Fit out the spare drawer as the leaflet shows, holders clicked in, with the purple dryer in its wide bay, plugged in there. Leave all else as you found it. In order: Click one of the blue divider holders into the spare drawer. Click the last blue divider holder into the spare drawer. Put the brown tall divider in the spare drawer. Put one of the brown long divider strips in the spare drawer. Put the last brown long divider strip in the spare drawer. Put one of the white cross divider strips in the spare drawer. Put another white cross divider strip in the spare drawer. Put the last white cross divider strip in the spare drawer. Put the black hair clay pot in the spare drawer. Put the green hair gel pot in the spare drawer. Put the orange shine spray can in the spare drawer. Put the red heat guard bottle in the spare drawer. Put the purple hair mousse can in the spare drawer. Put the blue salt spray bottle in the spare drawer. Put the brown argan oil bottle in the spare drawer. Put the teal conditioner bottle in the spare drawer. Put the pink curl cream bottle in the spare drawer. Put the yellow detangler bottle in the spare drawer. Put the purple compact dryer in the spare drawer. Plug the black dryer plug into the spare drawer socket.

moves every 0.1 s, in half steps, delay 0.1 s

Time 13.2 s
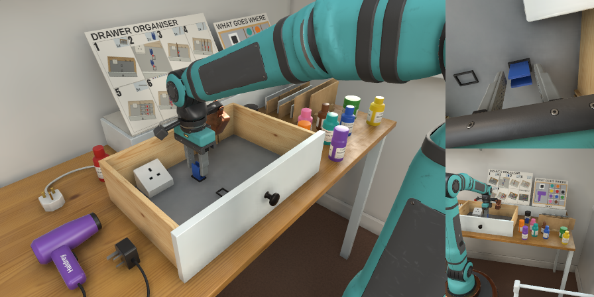C532 R480613407500600500430500571043

R504446502
R513406513
R527378531
R552378560500502500500
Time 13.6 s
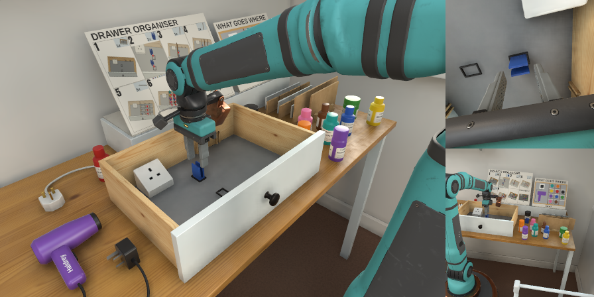C532 R482602409500600500430500571043

R573398588500504500503
R593432612500506500500
R603462627500506500504
R611482632500506500500
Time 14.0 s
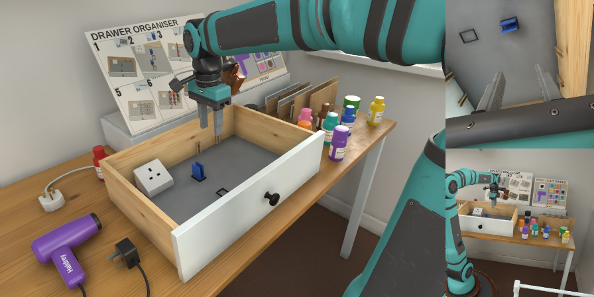C532 R494589425499600500431500573047

R613494636502506498500
R615498637502506498500
R614500639502508498500
R614500639
